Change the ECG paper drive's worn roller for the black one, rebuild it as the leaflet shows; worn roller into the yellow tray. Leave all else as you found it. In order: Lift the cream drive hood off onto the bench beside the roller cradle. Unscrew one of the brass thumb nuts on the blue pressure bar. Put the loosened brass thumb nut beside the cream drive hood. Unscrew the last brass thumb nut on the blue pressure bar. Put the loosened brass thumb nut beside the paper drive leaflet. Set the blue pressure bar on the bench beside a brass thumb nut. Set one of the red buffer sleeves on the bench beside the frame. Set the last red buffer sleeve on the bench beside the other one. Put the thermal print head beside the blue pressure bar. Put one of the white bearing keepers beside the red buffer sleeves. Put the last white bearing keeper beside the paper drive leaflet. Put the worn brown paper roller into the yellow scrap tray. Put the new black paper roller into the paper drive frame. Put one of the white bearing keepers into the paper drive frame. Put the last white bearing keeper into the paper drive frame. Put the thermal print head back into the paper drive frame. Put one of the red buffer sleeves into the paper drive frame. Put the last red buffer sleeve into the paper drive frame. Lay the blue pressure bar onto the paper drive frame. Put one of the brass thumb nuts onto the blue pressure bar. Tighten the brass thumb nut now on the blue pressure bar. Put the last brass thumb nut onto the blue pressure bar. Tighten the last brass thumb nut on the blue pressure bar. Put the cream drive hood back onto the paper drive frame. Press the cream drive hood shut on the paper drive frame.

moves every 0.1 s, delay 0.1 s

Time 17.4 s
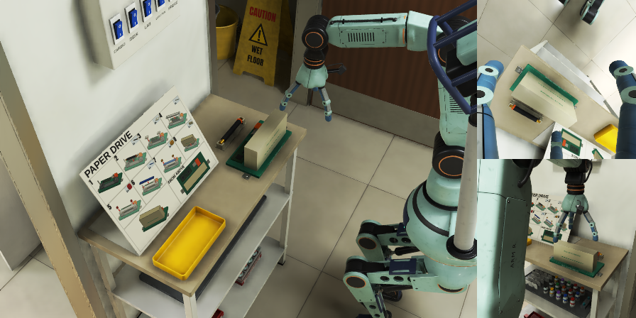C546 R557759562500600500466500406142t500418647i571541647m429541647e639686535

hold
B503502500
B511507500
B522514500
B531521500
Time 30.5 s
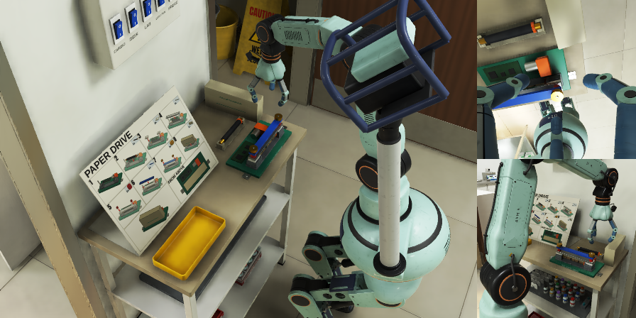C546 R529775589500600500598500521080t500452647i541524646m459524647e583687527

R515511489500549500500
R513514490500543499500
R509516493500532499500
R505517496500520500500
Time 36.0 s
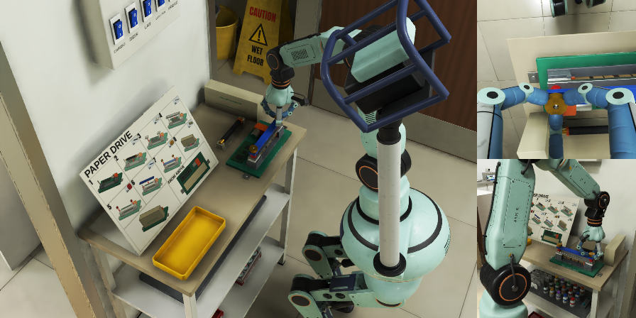C546 R536794583500600500417500445020t500481631i515509631m484508631e584687526

R500499500500442500500
R500499500500442500500
R500499500500443500500
R499499500500446500500
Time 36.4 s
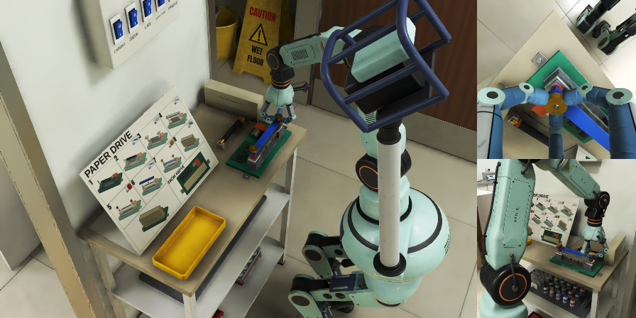C546 R536794583500600500488500401020t500481631i515509631m484508631e584687526

R499499500500467500500
R500499500500488500500
hold
Rt500507496i490493493m511495493
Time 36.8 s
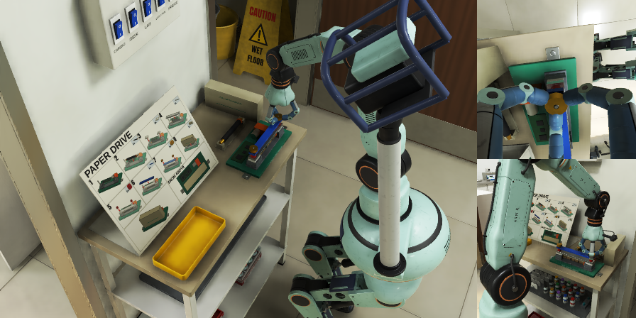C546 R536794583500600500540500408020t500481631i515509631m485508631e584687526

Rt500504497i494496496m507497496
R499499500500502500500t500501499i498498499m503499499
R499499500500507500500t500499500i500501500m499500500
R500500500500525500500t500497500i502501500m497501500
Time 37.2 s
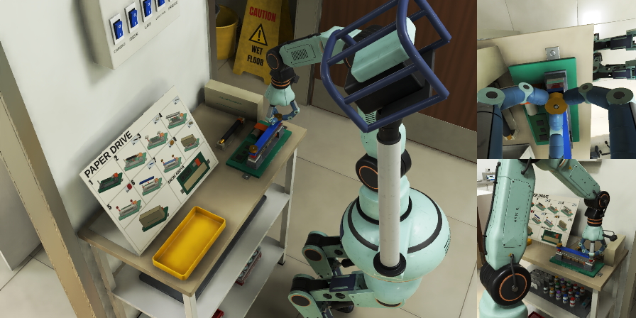C546 R536794583500600500539500408022t500480631i516509632m484509631e584687526

R500500500501544500500t500495500i503502500m496502500
R500500500501553500500t500494501i505504500m494504500
R500500500500556500500t500497501i505504500
R500500500500557500500i503502501m497502501
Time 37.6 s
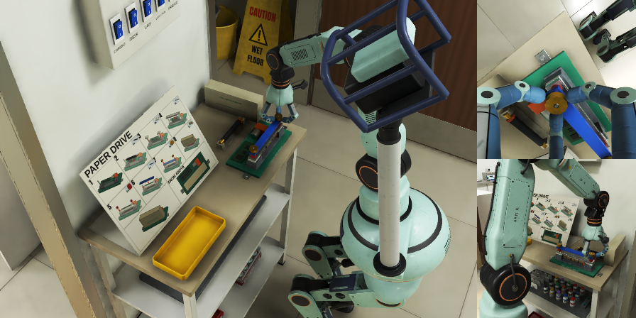C546 R536793583500600501482501402031t500475631i520511632m480511632e584686525

R500500500500557500500
R500500500500558500500
R500500500500558500500
R500500500500558500500
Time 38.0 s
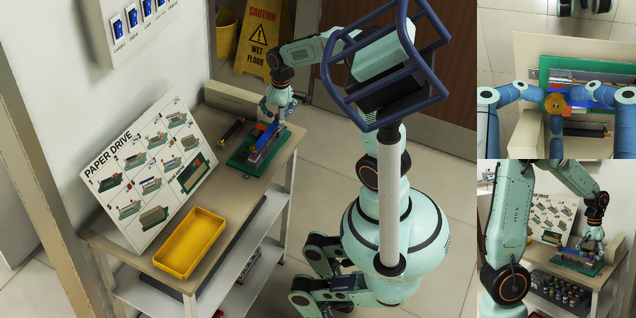C546 R536793583500600500413500451037t500474632i523513633m477513633e584687525

R500500500500557500500
R500500500500557500500
R500500500500558500500
R500500500500558500500
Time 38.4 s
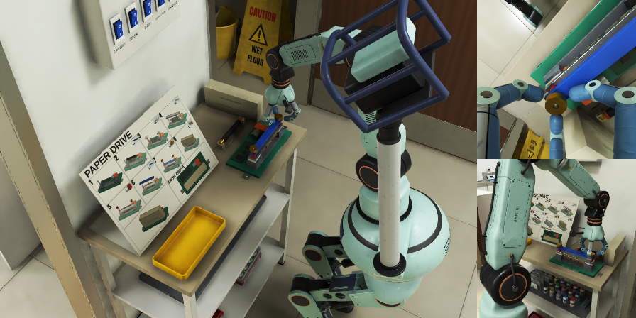C546 R536793583500600500407500536037t500474632i523513633m477513633e584687525

R500500500500557500500
R500500500500558500500
R500500500501557500500
R500500500501557500500
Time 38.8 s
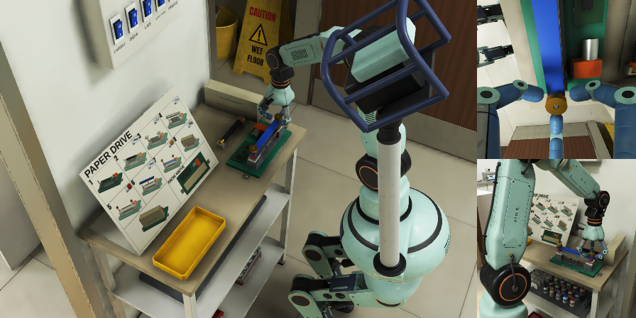C546 R536793583500600500468500595037t500474632i523513633m477513633e584687526

R500500500500558501500
R500500500500559501500
R500500500500558500500
R500500500500557500500
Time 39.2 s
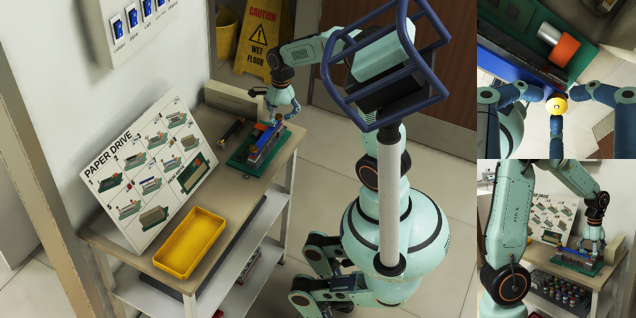C546 R536793583500600500554500584037t500474632i523513633m477513633e584687525

R500500500500557500500
R500500500500557500500
R500500500500558500500
R500500500500557500500
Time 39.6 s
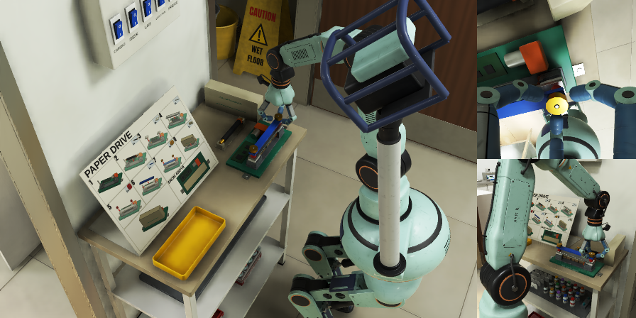C546 R536793583500600500599500512037t500474632i523513633m477513633e584687525

R500500500500553500500
R500500500500532499500
R500500500500511499500
hold
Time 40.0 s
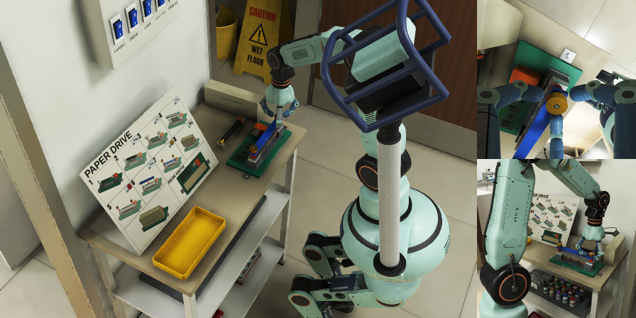C546 R536793583500600500583500444037t500474632i523513633m477513633e584687526

hold
Rt500506501i495497500m504498500
hold
Rt500505500i495497500m504497500
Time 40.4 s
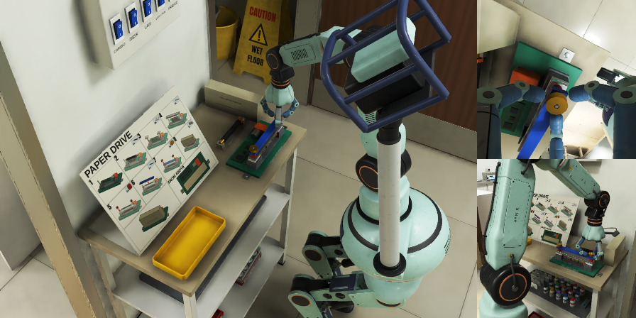C546 R536793583500600500582500443032t500477633i521512633m479512633e584687526

Rt500503500i495497500m504497500
Rt500503500m504497500
Rt500498500i499499499m502499500
Rt500501498i495497496m504498497
Rt500504496i492495494m507497495
R500500500500496500500t500504497i493496495m506497496
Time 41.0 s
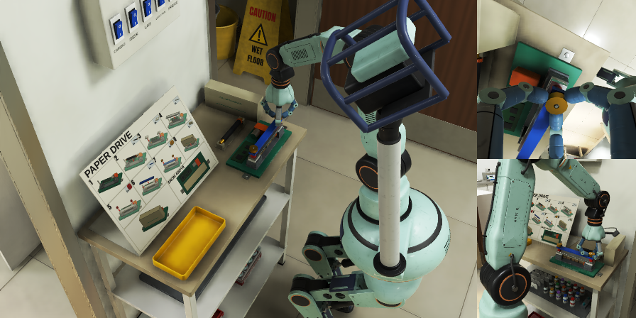C546 R536793583500600500582500443024t500480633i517510633m483509633e584687526

R499500500500475500500t500504498i492496495m506497496
R499500499500454500500m507497496
R500499499500444501500t500504498i491495495
R500499499500442500500t500505498i490494494m509496495
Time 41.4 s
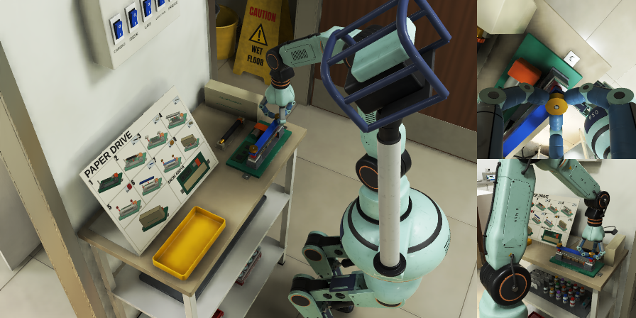C546 R536794583500600500597500475022t500481631i516510632m484509632e584687526

R500500499500443500500t500506497i489493493m510495494
R500500499500441500500
R500499499500442500500
R500499499500442500500
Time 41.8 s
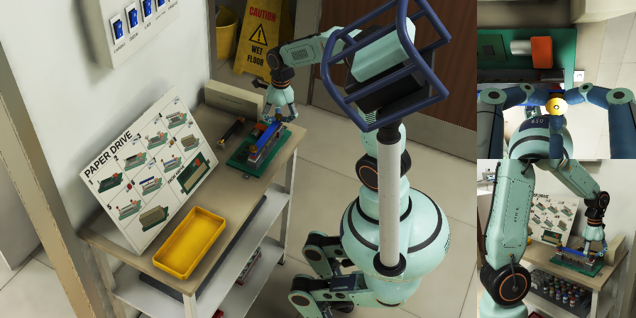C546 R536794583500600500581500559021t500482631i516509632m484509632e584687525

R500500499500443500500
R500499499500442500500
R500499499500442500500
R500500499500441500500
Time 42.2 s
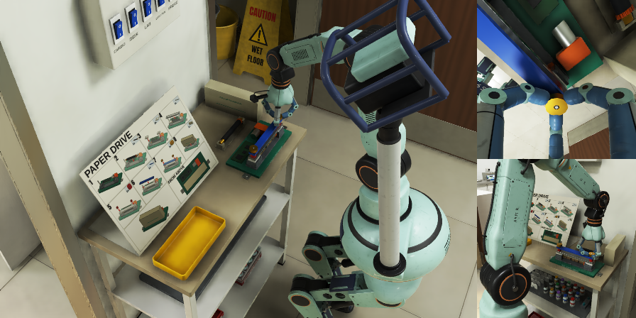C546 R536793583500600501506499600021t500482631i516509632m484509632e585686525

R500499499500442499500
R500499499500442499500
R500500499500443500500
R501499499500443500500
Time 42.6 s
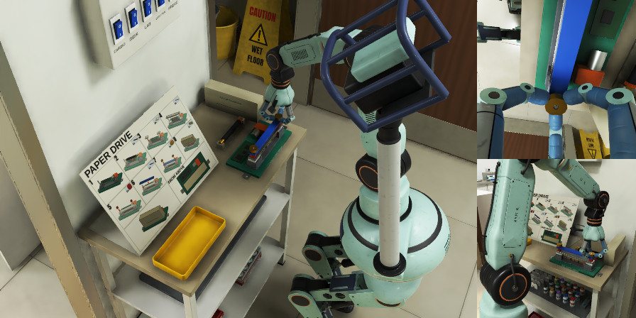C546 R536793583500600501426500567021t500482632i515509632m483508632e584687525

R501499499500441500500m511496493
R500500500500443499500
R500499500500442499500
R500499499500442500500
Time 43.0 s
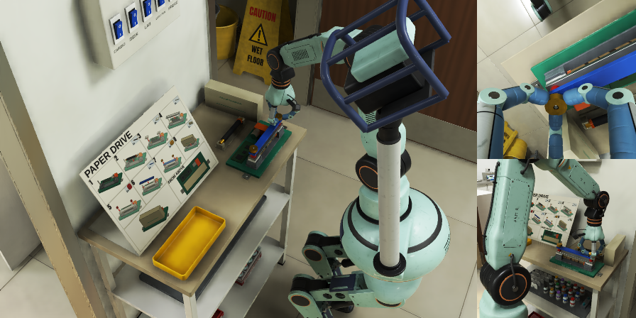C546 R536793583500600501401500486021t500482632i515509632m484508632e584686525

R500499500500443500500
R500499500500443500500
R500499500500441500500
R500499500500441500500
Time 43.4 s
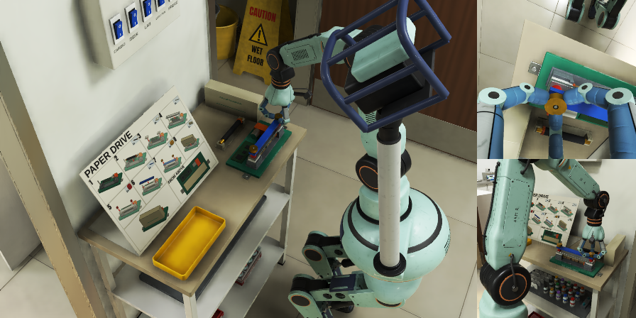C546 R536793583500600500447500415021t500481632i515509632m484508632e585686525

R500499499500442500500
R499499499500446500500
R499499499500466500500
hold
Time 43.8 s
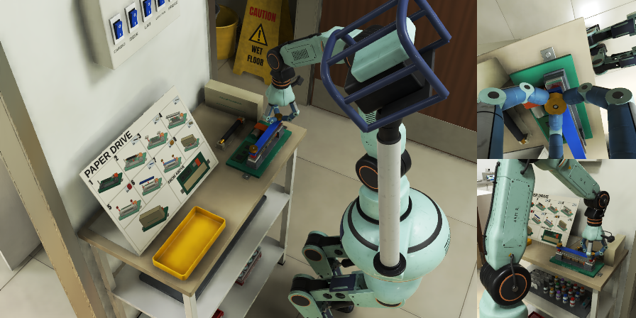C546 R536793583500600500530500405021t500481632i516508632m484508631e585686525

hold
hold
R500500499500502500500t500503498i494497497m505498497
R499500499500507500500t500501500i499500500m501500500
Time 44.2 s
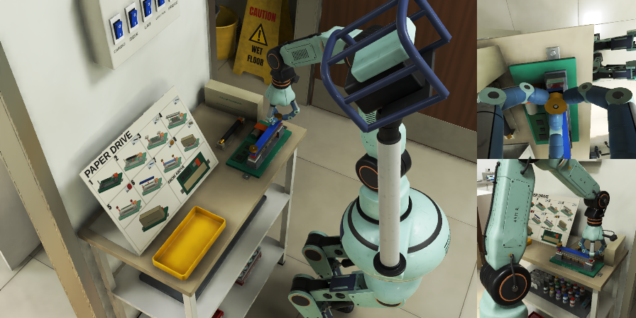C546 R536793583500600500539500408021t500481632i516508632m484508631e585686525

R499499499500526500500t500498500i502501500m498501500
R500500500500544500500t500496500i503502500m496502500
R500500500500554500500t500493500i506504499m494503500
R500500500500557500500t500494500i505504500m494504500
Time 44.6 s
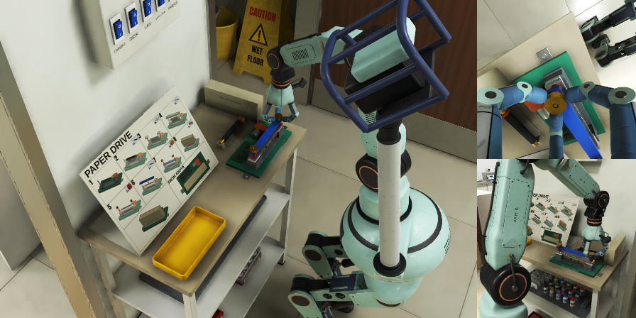C546 R536793583500600500493500400028t500477632i519510633m481510632e585686525

R500500500500558500500t500497500
R500500500500558500500m499501500
R500500500500558500500
R500500500500558500500
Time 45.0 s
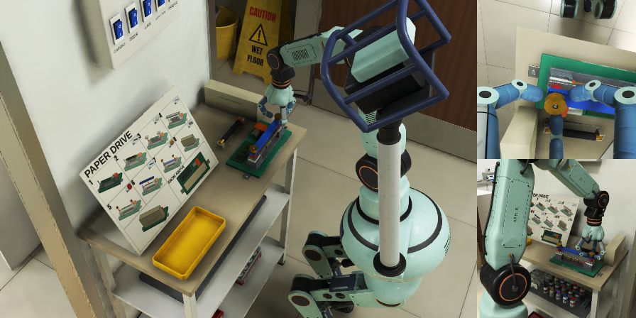C546 R536793583500600501419500442038t500473632i523513633m477513632e585686525

R500500500500557500500m500500501
R500500500500557500500
R500500500500558500500
R500500500500558500500
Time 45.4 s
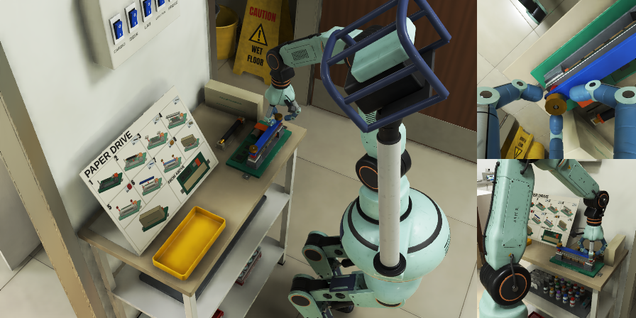C546 R536793583500600501403500525038t500473632i523513633m477513633e585686525

R500500500500557500500
R500500500500557501500
R500500500500558501500
R500500500500558500500
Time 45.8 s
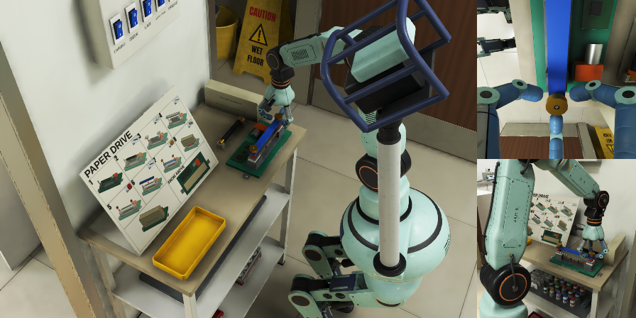C546 R536793583500600500457500590038t500473632i523513633m477513633e585686525

R500500500500558500500
R500500500500558500500
R500500500500557500500
R500500500500558500500
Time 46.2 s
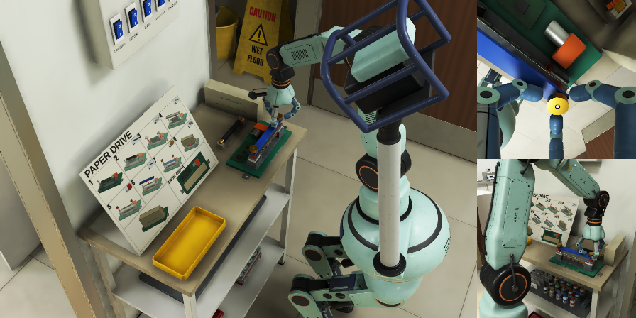C546 R536793583500600500544500590038t500473632i523513633m477513633e585686525

R500500500500557500500
R500500500501557500500
R500500500501558500500
R500500500500558500500
